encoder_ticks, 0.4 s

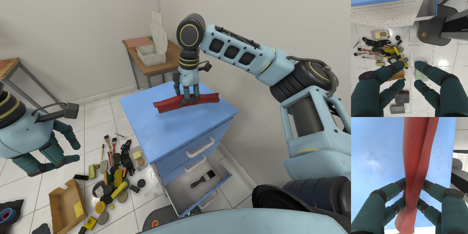R joints 99 40 -79 98 99 -105 -131, 469 -151 1045, 1 1 -100, -98 -19 -1, 6, tips 19 -5 131, 19 18 130, -19 13 129, -19 -11 128. L joints 118 65 -83 132 -58 105 -97, 308 201 1081, 0 -1 -100, -98 -18 0, 16, tips 19 16 131, 19 -16 131, -19 -16 131, -19 16 131. Torso joints 651. Base. Head -15 49. Camera 129 -20 1348, 64 -17 -75, -26 -97 0
3174,2504,1152,3165,3175,852,555,6,19,-5,131,19,18,130,-19,13,129,-19,-11,128,3390,2783,1107,3552,1383,3239,945,16,19,16,131,19,-16,131,-19,-16,131,-19,16,131,651,0,0,2048,1878,2602

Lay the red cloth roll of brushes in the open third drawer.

3155,2775,1206,3389,3230,818,470,0,19,13,121,19,-4,121,-19,-3,121,-19,1,122,3390,2782,1106,3552,1382,3240,946,16,19,16,131,19,-16,131,-19,-16,131,-19,16,131,651,0,0,2048,1878,2603
